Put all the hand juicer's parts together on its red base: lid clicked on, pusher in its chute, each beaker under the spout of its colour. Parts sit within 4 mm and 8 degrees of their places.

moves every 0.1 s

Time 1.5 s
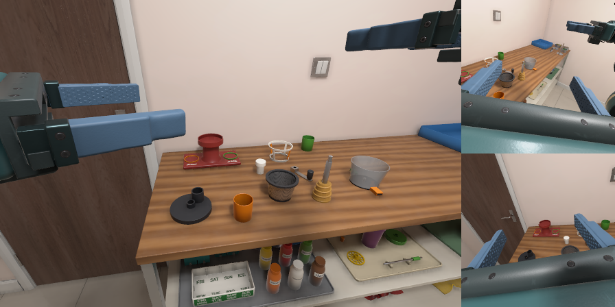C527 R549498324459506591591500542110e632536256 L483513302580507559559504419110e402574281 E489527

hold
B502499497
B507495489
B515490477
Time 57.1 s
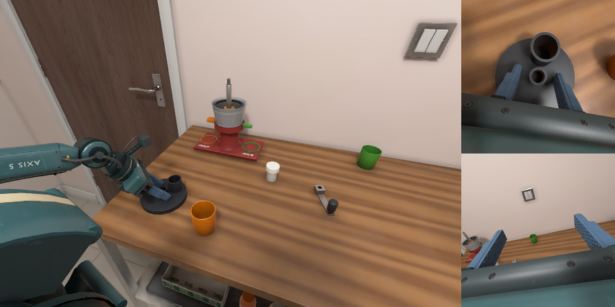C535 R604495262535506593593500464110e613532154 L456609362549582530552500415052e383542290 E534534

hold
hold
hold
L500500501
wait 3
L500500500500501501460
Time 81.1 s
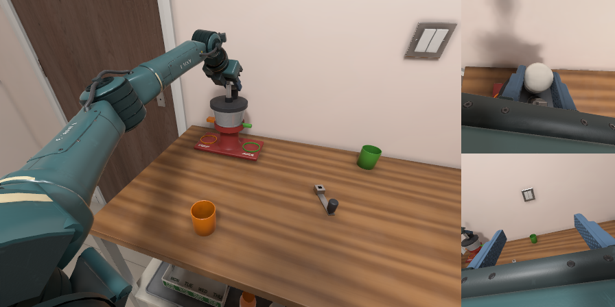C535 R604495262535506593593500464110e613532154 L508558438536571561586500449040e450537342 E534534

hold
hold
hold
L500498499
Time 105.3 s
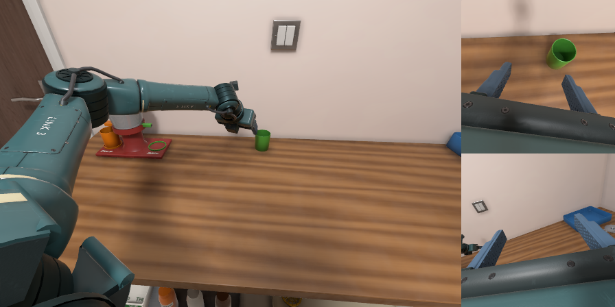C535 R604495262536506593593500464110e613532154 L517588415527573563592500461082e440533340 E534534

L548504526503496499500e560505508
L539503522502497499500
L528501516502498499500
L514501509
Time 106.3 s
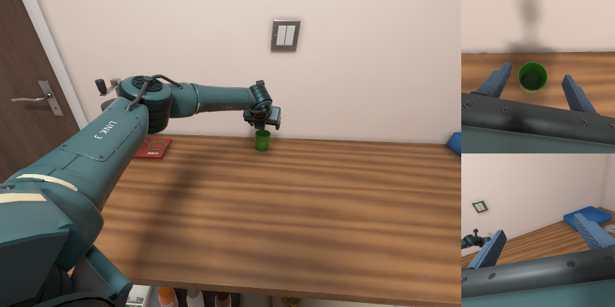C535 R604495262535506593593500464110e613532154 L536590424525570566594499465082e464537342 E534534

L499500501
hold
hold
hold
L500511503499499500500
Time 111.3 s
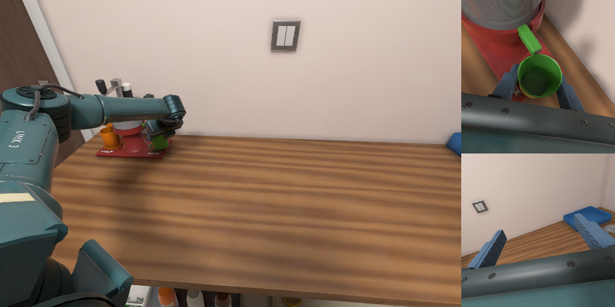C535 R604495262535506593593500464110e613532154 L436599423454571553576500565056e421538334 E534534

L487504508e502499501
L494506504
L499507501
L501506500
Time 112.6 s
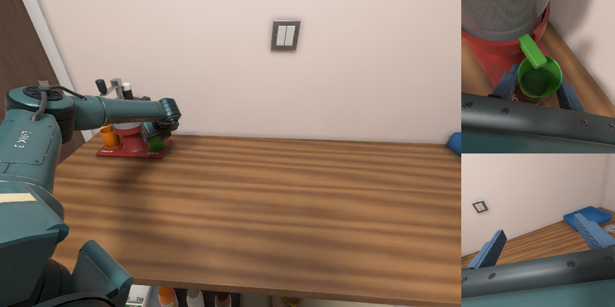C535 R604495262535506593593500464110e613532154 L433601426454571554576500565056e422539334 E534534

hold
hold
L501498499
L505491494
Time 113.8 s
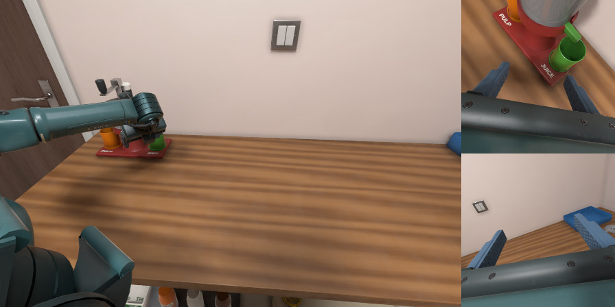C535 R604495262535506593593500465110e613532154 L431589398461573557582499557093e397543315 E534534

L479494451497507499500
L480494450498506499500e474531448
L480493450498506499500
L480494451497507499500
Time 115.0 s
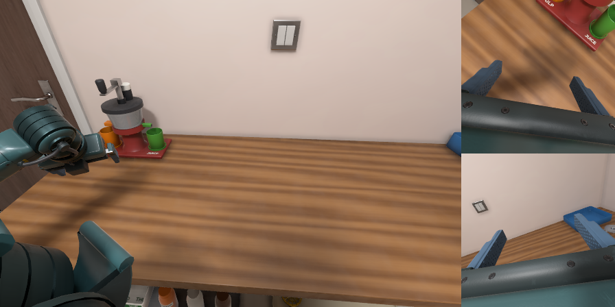C535 R604495262535506593593500464110e613532154 L414583359474577558591499541110e382564272 E534534

hold
hold
hold
hold
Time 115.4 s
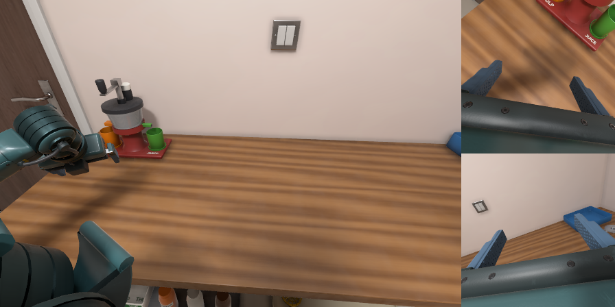C535 R604495262535506593593500464110e613532154 L414583359474577558591500541110e382564272 E534534

hold
hold
hold
hold
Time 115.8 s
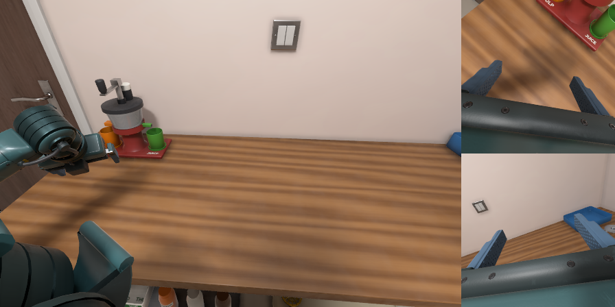C535 R604495262535506593593500464110e613532154 L414583359474577558591500541110e382564272 E534534

done
